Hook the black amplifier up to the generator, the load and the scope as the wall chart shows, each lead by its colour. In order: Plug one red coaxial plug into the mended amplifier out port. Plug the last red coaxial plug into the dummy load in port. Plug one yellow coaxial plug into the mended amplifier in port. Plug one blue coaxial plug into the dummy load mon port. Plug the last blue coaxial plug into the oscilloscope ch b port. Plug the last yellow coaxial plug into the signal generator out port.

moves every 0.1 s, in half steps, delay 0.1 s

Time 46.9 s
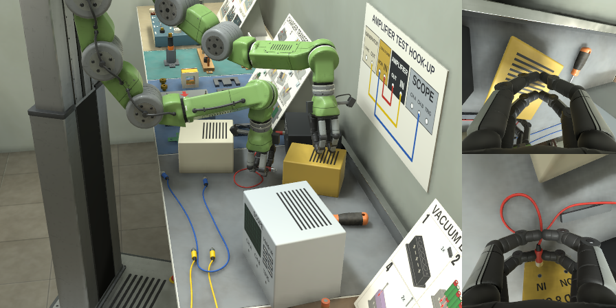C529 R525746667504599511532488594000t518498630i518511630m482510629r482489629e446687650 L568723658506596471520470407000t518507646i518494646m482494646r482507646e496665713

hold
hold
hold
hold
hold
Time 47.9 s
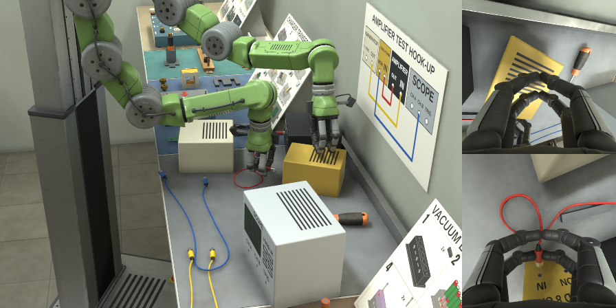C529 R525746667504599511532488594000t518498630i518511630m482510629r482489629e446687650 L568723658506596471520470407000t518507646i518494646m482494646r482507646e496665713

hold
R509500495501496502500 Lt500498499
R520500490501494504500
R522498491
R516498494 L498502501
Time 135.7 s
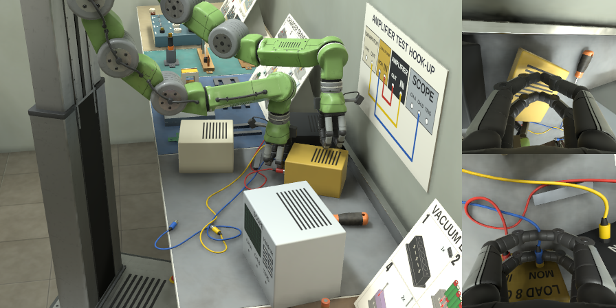C529 R537746677501600507533493594000t519494629i518504629m482510629r482489629e460680656 L573723663504596471513471405000t518507642i518497643m482496642r482505642e500663714

Lt500485491i500523485m500523485r500477485
Lt500491495i500515492m500514492r500486492
Lt500498499i500506498m500505498r500495498
Lt500505502i500496503m500495503r500505503
Li500495502m500495502r500505502
Lt500504501
Lt500491496i500513493m500514493r500486493
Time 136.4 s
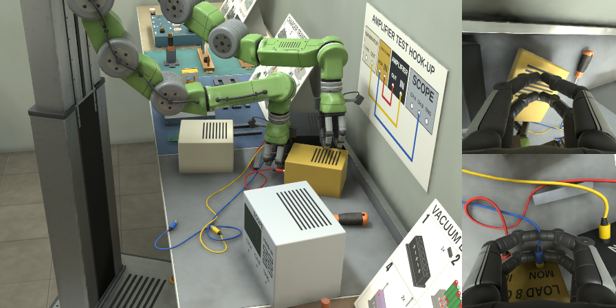C529 R537746677501600507533493594000t519494629i518504629m482510629r482489629e460680656 L573723663504596471513471405002t518511644i518493645m482492644r482509644e500663714

Lt500478487i500531479m500531480r500469480
Lt500471482i500538470m500538471r500462471
Lt500479487i500529478m500530479r500470479
Lt500486493i500521487m500521487r500479488
Lt500493497i500512494m500512494r500488494
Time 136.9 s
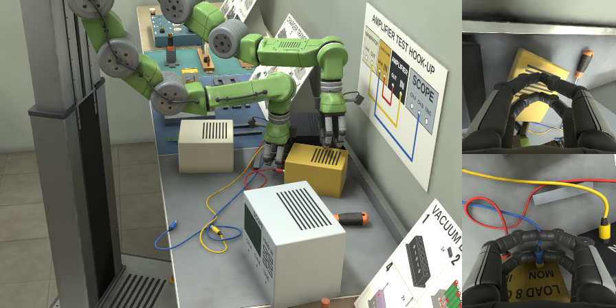C529 R537746677501600507533493594000t519494629i518504629m482510629r482489629e460680656 L573723663504596471513471405000t518507643i518496643m482496642r482506642e500663714

Lt500500499i500503499m500503499r500497499
Lt500505501i500496502m500496502r500504502
Li500496502m500496502r500504502
Lt500503501
Lt500490496i500513493m500513493r500486493
Lt500477488i500530479m500530480r500470480
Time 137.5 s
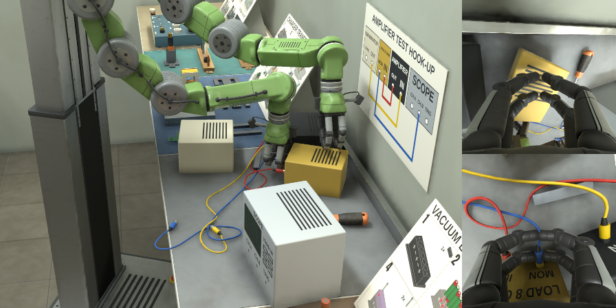C529 R537746677501600507533493594000t519494629i518504629m482510629r482489629e460680656 L573723663504596471513471405000t518510643i518494644m482493644r482508644e500663714

Lt500471483i500537470m500537471r500463471
Lt500479488i500529479m500529479r500471480
Lt500486492i500521486m500521487r500479487
Lt500493496i500513493m500512494r500488494
Lt500500499i500503499m500502499r500498499
Lt500505501i500496502m500495502r500505502
Li500496502
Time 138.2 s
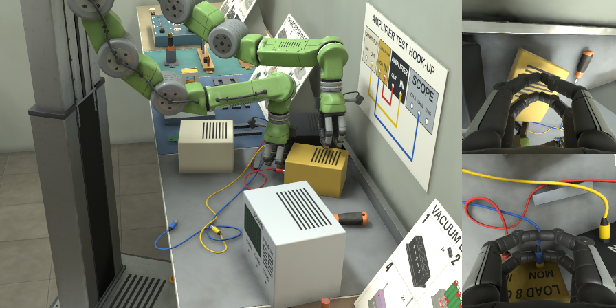C529 R537746677501600507533493594000t519494629i518504629m482510629r482489629e460680656 L573723663504596471513471405000t518508643i518496643m482494643r482507643e500663714

Lt500503501
Lt500490496i500513493m500514493r500486494
Lt500478488i500530479m500530480r500470481
Lt500471482i500538470m500538471r500462471
Lt500476485i500533475m500533476r500467476
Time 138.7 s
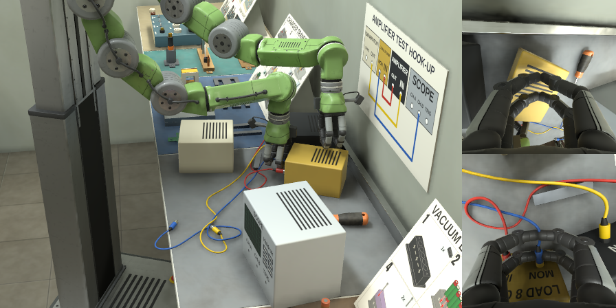C529 R537746677501600507533493594000t519494629i518504629m482510629r482489629e460680656 L573723663504596471513471405000t518507642i518497643m482496642r482505642e500663714

Lt500483490i500525483m500525484r500475484
Lt500490494i500517490m500516491r500483491
Lt500497498i500508497m500507497r500493497
Lt500504501i500498502m500497502r500502502
Lt500505501i500496502m500495502r500505502
Li500496502m500496502
Lt500501501i500499501r500502501
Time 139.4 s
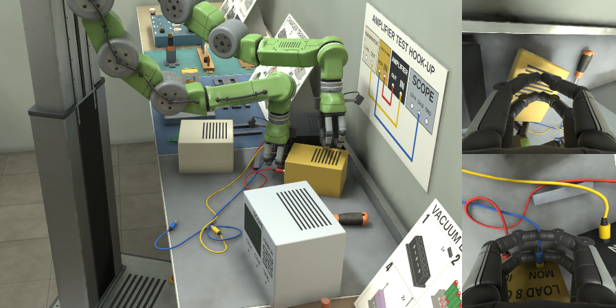C529 R537746677501600507533493594000t519494629i518504629m482510629r482489629e460680656 L573723663504596471513471405000t518510643i518494645m482492644r482509644e500663714

Lt500487496i500516492m500516492r500484492
Rt500512490i500480485m500480486r500521486 Lt500475488i500533478m500532479r500468479
Rt500501497i500496496m500492496r500508496 Lt500472482i500537470m500537471r500463471
Rt500490501i500510501m500505501r500496501 Lt500479486i500531476m500530478r500470478
Rt500488502i500514502m500507502r500494502 Lt500486491i500523485m500521487r500479487
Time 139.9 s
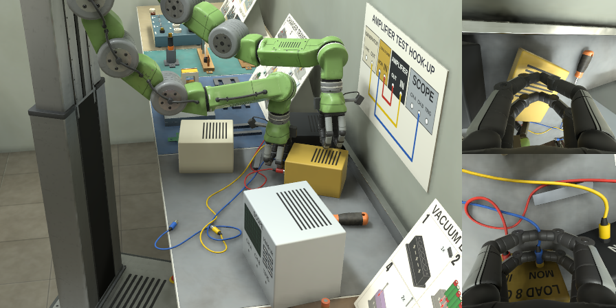C529 R537746677501600507533493594000t519493629i518504628m482511629r482488629e460680656 L573723663504596471513471405000t518505643i518496644m482496642r482505642e500663714

Rt500487503i500516503m500508502r500493502 Lt500493496i500514492m500512494r500487494
Rt500494501r500494501 Lt500500499i500504498m500503499r500497499
Rt500499500i500503501m500502501r500495501 Lt500505502i500496502m500495503r500505503
R499498498i500499500 Lm500495502r500504502
R491474489498498501500m500499500 Lt500503501
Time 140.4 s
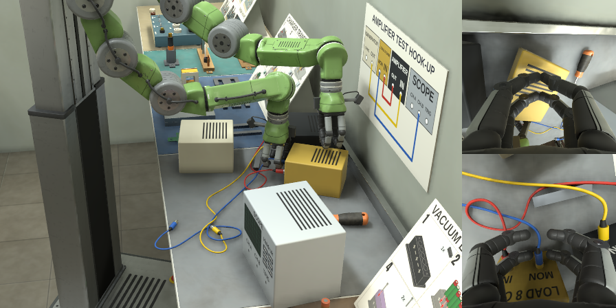C529 R536746677501600507533493594022t519481631i518519631m482519631r482482630e460680656 L573723663504596471513471405000t518509644i518494645m482493644r482508644e501663714

R477446477496494501500t500499500i500500499m500501500r500495501 Lt500491496i500512494m500512494r500488494
R455444455493482501500i500501500r500497501 Lt500478488i500529480m500530481r500471481
R432458435490468501500r500500499 Lt500471482i500538469m500539470r500462470
R421474423493456501500i500501500r500502499 Lt500478486i500531477m500531478r500469478
R417484418496448501500 Lt500485491i500522485m500522486r500478486
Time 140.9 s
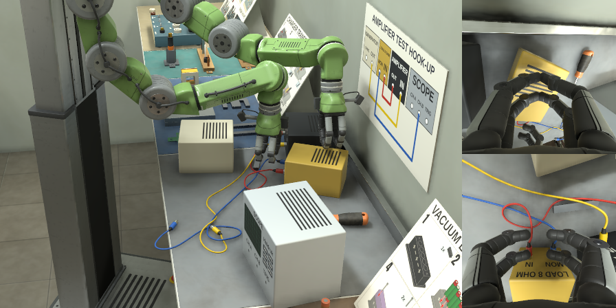C529 R526735666500600501516499599022t519481631i518519631m482519631r482479631e447684651 L573723663504596471513471405000t518506643i518496643m482496642r482505642e501663714

R418492415498442501500 Lt500492495i500514492m500513493r500487493
R418494415498436501500 Lt500500499i500504498m500503498r500496498
R416496417498432501500 Lt500505502i500496502m500495502r500504502
R416498417498432501500 Lr500504502
R416498417497432500500 Lt500503501
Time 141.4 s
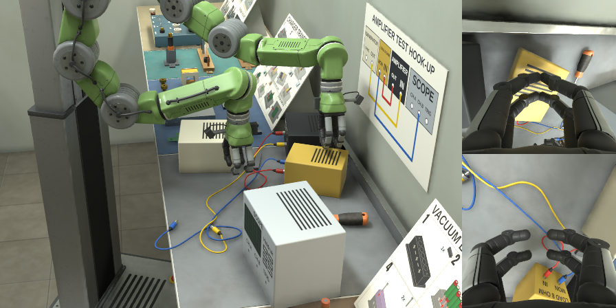C529 R504733643500600501459499591023t519480631i518519631m482519631r482480630e425685645 L573723663504596472513471405000t518509643i518494644m482493643r482508643e501663714

R416498417497432500500 Lt500492496i500512494m500512494r500488494
R416500417498436501500 Lt500479488i500529481m500529482r500471482
R416500417498440501500 Lt500471482i500538469m500538471r500462471
R416502417500446506500 Lt500478487i500530478m500531479r500469479
R419506417502452509500 Lt500485492i500522486m500522487r500478487
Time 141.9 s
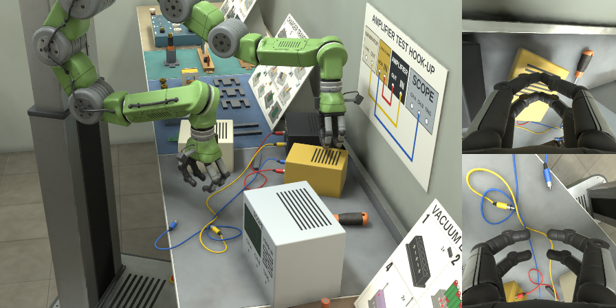C529 R481733620500600501415499553023t519480631i518519631m482519631r482480630e410681649 L573723663504596472513471405000t518506642i518497643m482496642r482505642e501663714

R426514421505466514500 Lt500492496i500514493m500513493r500487493
R434522430506480522500 Lt500499500i500504499m500504499r500496499
R453532453503490516500 Lt500505501i500496502m500496502r500504502
R473540476501496507500 Lm500496502r500504502
R486530491
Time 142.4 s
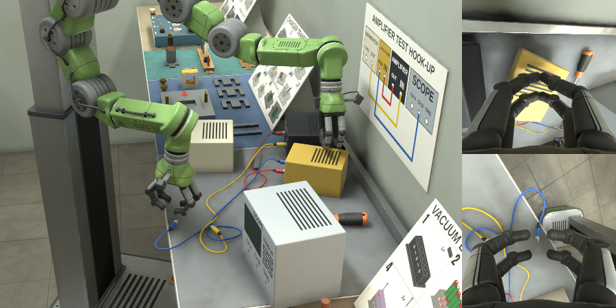C529 R465739603488599505406487532023t519480631i518519631m482519631r482480630e414680649 L573723663504596472513471405000t518509644i518495645m482494644r482508644e501663714

Lt500492497i500512494m500512494r500488494
Lt500479489i500529481m500529482r500471482
Lt500471483i500538470m500537471r500462471
Lt500478487i500530477m500530478r500470478
Lt500485492i500522486m500521486r500478486
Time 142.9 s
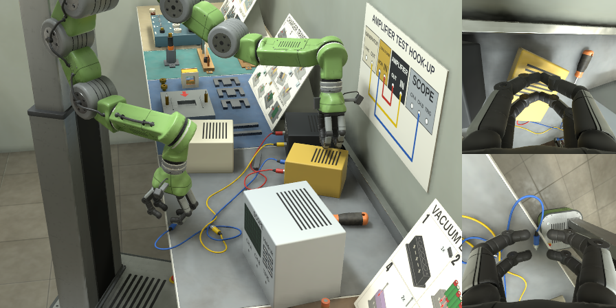C529 R464742602487599505406486532023t519480631i518519631m482519631r482480630e414681650 L573723663504596472513471405000t518506643i518497643m482496642r482505642e501663714

Lt500492496i500514493m500513493r500487493
R498500501 Lt500499499i500504498m500503498r500497498
R498520501500506500500 Lt500505501i500496502m500495502r500505502
R500544503497510500500
R500552503497508500500
R500544503 Lt500492496i500512493m500512494r500488494
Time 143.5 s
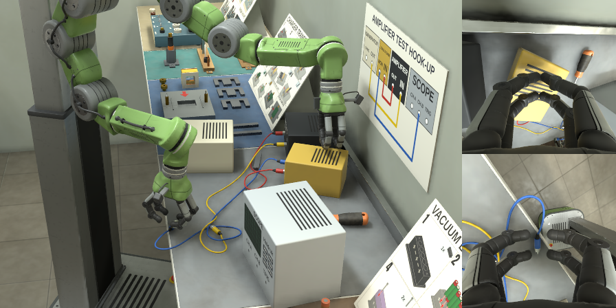C529 R464748602487599505408486536023t519480631i518519631m482519631r482480630e414683649 L573723663504596472513471405001t518510644i518493645m482492644r482509644e501663714

R498530501 Lt500479489i500529481m500529482r500471482
R498518501 Lt500471482i500538469m500538470r500462471
R498508501 Lt500478487i500530478m500530478r500469479
Lt500485492i500522486m500522486r500478487
Rr500499501 Lt500493496i500514493m500513493r500487494
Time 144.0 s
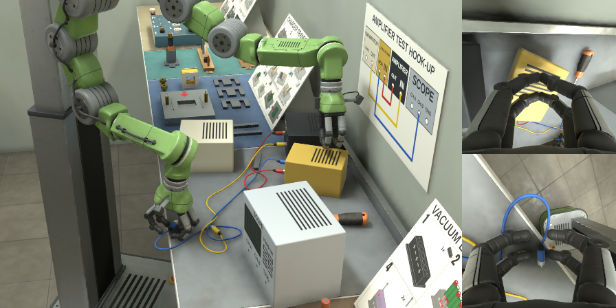C529 R465754602487599504408486537022t519481630i518519631m482519631r482481630e414685649 L573723663504596472513471405000t518506642i518496643m482496642r482505642e501663714

Rt500501500i500498500m500498499r500501501 Lt500499500i500504499m500504499r500496499
Rt500504501i500495500m500494500r500504501 Lt500505502i500496502m500496502r500504502
Lm500496502r500504502
Rt500504501i500495500m500495500r500504501
Rt500503500i500495500m500494499r500505500 Lt500492496i500512494m500512494r500488494
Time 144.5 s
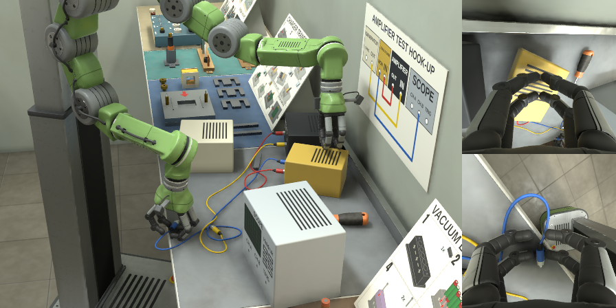C529 R465754602487599504408487537014t519485631i518515631m482514631r482484630e414685649 L573723663504596472513471405002t518511644i518493645m482492644r482509644e501663714

Rt500503500i500495500m500499499r500505500 Lt500479488i500529481m500529481r500471481
Rt500503500i500495500r500505500 Lt500471482i500538470m500537471r500463471
Rt500503500i500495500r500499500 Lt500478487i500530478m500530479r500470479
Rt500504500i500495500r500499500 Lt500485492i500522486m500521487r500479487
Rt500504500i500494499 Lt500492495i500514492m500513493r500488493
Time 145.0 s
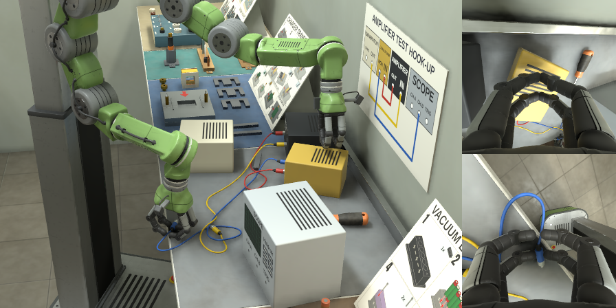C529 R465755602487599504408486537003t519490631i518509631m482514631r482487630e414685649 L573723663504596472513471405000t518506643i518497643m482496642r482505642e501663714

Rt500504500i500494499 Lt500499499i500504499m500503499r500497499
Rt500504500i500494499 Lt500505501i500496502m500495502r500505502
Rt500504500i500495500 Lm500495502r500504502
Ri500494499 Lt500503501
Rt500501499i500497498m500498500r500501500 Lt500491497i500511494m500512495r500488495
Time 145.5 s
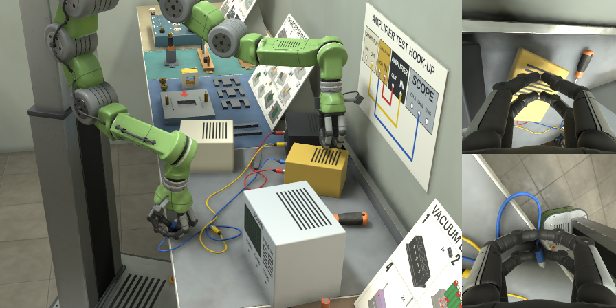C529 R465754602487599504408486537000t519493632i518506632m482514630r482486630e414685649 L573723663504596472513471405002t518511644i518493645m482491644r482510644e501663714

Rt500503497i500493495m500495498r500505498 Lt500478489i500528481m500529482r500471482
Rt500505495i500490493m500492496r500508496 Lt500471482i500538470m500538471r500462471
Rt500506496i500489493m500491496r500509496 Lt500478486i500530478m500531478r500469478
Lt500485491i500522486m500522486r500478486
Lt500492496i500514493m500513493r500487493
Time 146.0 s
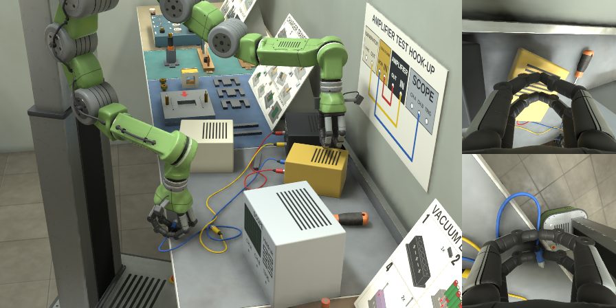C529 R464755602487599504408486537000t519493631i518506632m482512630r482488630e414685649 L573723663504596472513471405000t518506642i518496643m482496642r482505642e501663714

Lt500499500i500504499m500504499r500496499
Lt500505501i500496502m500496502r500504502
Li500496502m500496502r500504502
hold
Lt500490496i500513493m500513493r500487493
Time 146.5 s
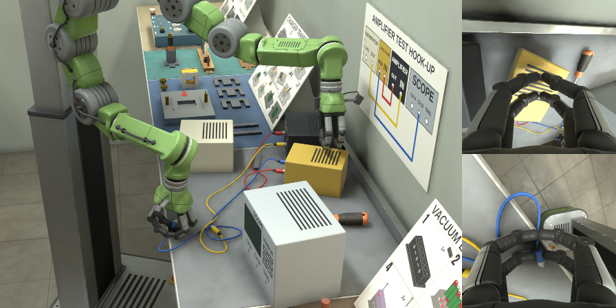C529 R464755602487599504408486537000t519493631i518506632m482512630r482488630e414685649 L573723663504596472513471405002t518511644i518493645m482492644r482509644e501663714

Lt500478488i500530479m500530480r500470480
Lt500472483i500538470m500537471r500463471
Lt500478487i500530478m500530479r500470479
Lt500486492i500522486m500521487r500479487
Lt500493496i500514493m500512494r500487494
Lt500499500i500504499m500503499r500497499
Lt500505502i500496503m500495503r500505503
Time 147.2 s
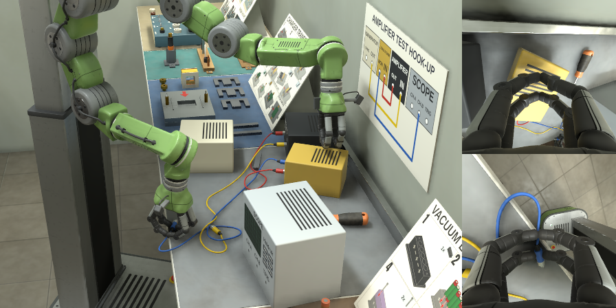C529 R464755602487599504408486537000t519493631i518506632m482512630r482488630e414685649 L573723663504596472513471405000t518507643i518496643m482495643r482506643e501663714

Li500496502
Lm500496501
Lt500494497i500509495m500509495r500491495
Lt500481490i500526483m500527484r500473484
Lt500471481i500538469m500539470r500461470
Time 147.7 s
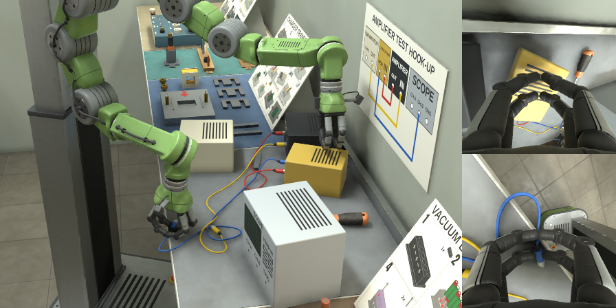C529 R464755602487599504408486537000t519493631i518505632m482512630r482488630e414685649 L573723663504596472513471405000t518508643i518496643m482495642r482506643e501663714

Lt500477487i500530478m500531479r500469479
Lt500485491i500522486m500522486r500478486
Lt500492496i500513493m500513493r500486493
Lt500499499i500504499m500503499r500496499
Lt500505501i500496502m500495502r500504502
Lt500504501i500496502m500496502
hold
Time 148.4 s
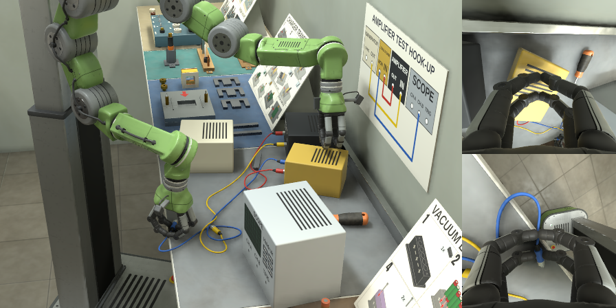C529 R464755602487599504408486537000t519493631i518505632m482512630r482488630e414685649 L573723663504596472513471405000t518510644i518494644m482492644r482508644e501663714

Lt500492497i500510495m500510495r500490495
Lt500480490i500527483m500528483r500473483
Lt500471482i500538470m500538471r500462471
Lt500478487i500530478m500530479r500470479
Lt500486492i500522486m500521487r500478487
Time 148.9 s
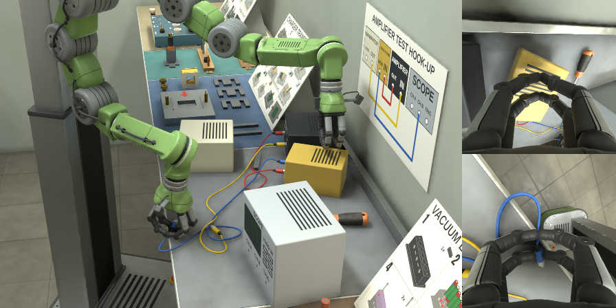C529 R464755602487599504408486537000t519493631i518505632m482512630r482488630e414685649 L573723663504596472513471405000t518506643i518496643m482496642r482506642e501663714

Lt500493496i500513493m500512494r500487494
Lt500500499i500503499m500503499r500497499
Lt500505501i500496502m500496502r500504502
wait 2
Lt500490496i500513493m500514493r500486493
Lt500477488i500530479m500530480r500470480
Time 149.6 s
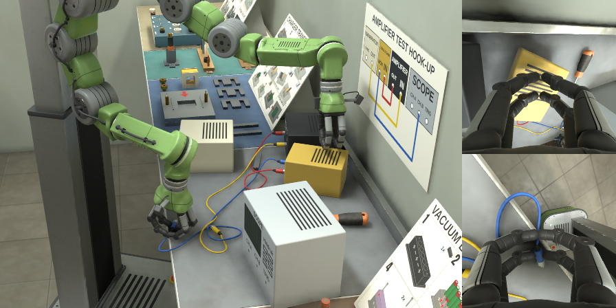C529 R464755602487599504408486537000t519493631i518505632m482512630r482488630e414685649 L573723663504596472513471405002t518511644i518493645m482492644r482509644e501663714

Lt500471483i500538470m500537471r500463471
Lt500479488i500530479m500529479r500470480
Lt500486492i500522486m500521487r500479487
Lt500493496i500513493m500512494r500488494
Lt500500499i500503499m500502499r500498499
Lt500505501i500496502m500495502r500505502
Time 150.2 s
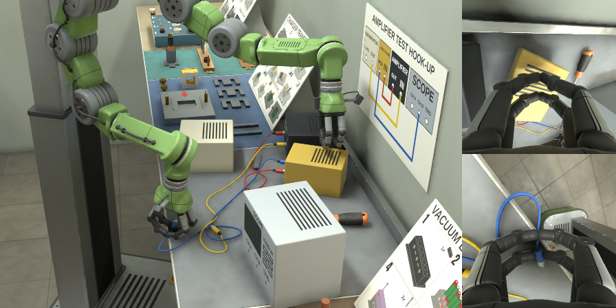C529 R464755602487599504408486537000t519493631i518505632m482512630r482488630e414685649 L573723663504596472513471405000t518507643i518496643m482495643r482506643e501663714

Li500496502
Lt500503501
Lt500490496i500513493m500513493r500486493
Lt500477488i500530480m500530480r500469481
Lt500471482i500538470m500538471r500462472
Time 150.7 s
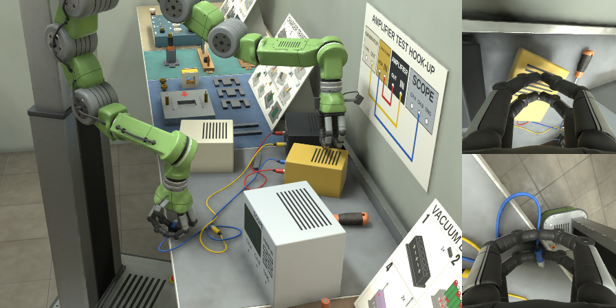C529 R464755602487599504408486537000t519493631i518505632m482512630r482488630e414685649 L573723663504596472513471405000t518507643i518496643m482495642r482506642e501663714

Lt500479487i500530479m500530480r500471480
Lt500486492i500522487m500521488r500479488
Lt500493496i500513493m500512494r500488494
Lt500500499i500503499m500503500r500498500
Lt500505501i500496502m500496502r500505502
Lt500504501
hold
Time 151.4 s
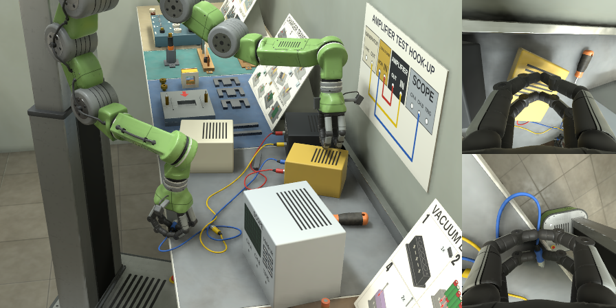C529 R464755602487599504408486537000t519493631i518505632m482512630r482488630e414685649 L573723663504596472513471405000t518509643i518494644m482493644r482508644e501663714

Lt500490496i500514493m500514493r500486493
Lt500478488i500530479m500530480r500469480
Lt500472483i500538470m500537471r500463472
Lt500479487i500530478m500529479r500471479
Lt500486492i500521486m500521487r500479487
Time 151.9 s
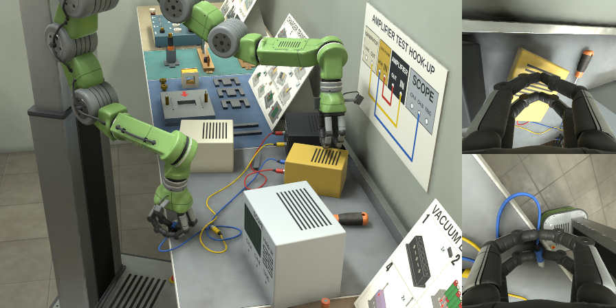C529 R464755602487599504408486537000t519493631i518505632m482512630r482488630e414685649 L573723663504596472513471405000t518506642i518497643m482496642r482505642e501663714

Lt500493496i500513493m500512494r500488494
Lt500500499i500503499m500502499r500498500
Lt500505502i500496503m500495503r500505503
Li500496502m500496502
hold
Lt500490496i500514493m500514493r500486493
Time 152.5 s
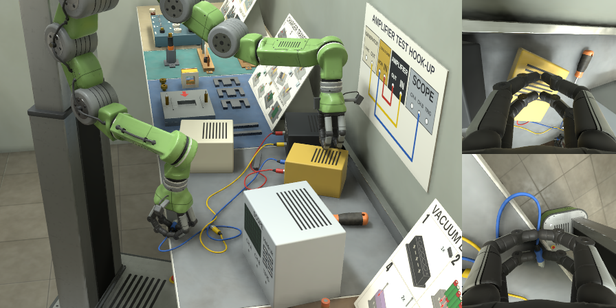C529 R464755602487599504408486537000t519493631i518505632m482512630r482488630e414685649 L573723663504596472513471405002t518511644i518493645m482491644r482510645e501663714

Lt500477487i500530479m500530479r500469479
Lt500471482i500538470m500537471r500463471
Lt500478487i500530478m500529479r500471479
Lt500486492i500521487m500520488r500480488
Lt500493496i500513493m500511494r500489494
Lt500500499i500503499m500502499r500498499
Lt500504501i500496502m500495502r500505502
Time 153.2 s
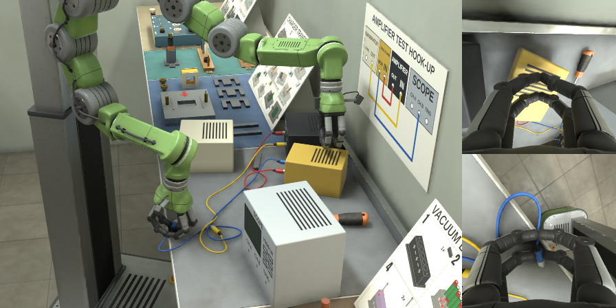C529 R464755602487599504408486537000t519493631i518505632m482512630r482488630e414685649 L573723663504596472513471405000t518507643i518496643m482495642r482506642e501663714

Lt500504501m500495502
hold
Lt500491497i500512494m500512495r500488495
Lt500478489i500529481m500529482r500471482
Lt500471482i500538470m500539471r500461471
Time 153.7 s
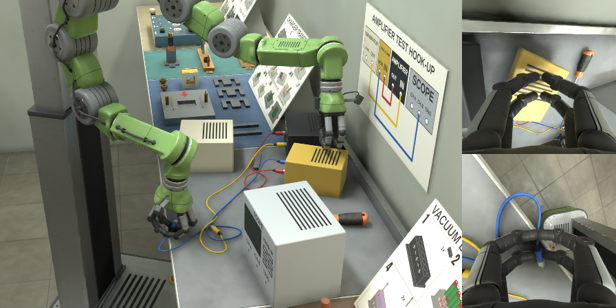C529 R464755602487599504408486537000t519493631i518505632m482512630r482488630e414685649 L573723663504596472513471405000t518508643i518496644m482494643r482507643e501663714

Lt500478486i500530477m500530478r500469478
Lt500485491i500522485m500522487r500478487
Lt500492495i500514492m500513493r500487493
Lt500499499i500504498m500503499r500496499
Lt500505501i500496502m500496502r500504502
Lt500504501m500496502r500504502
hold
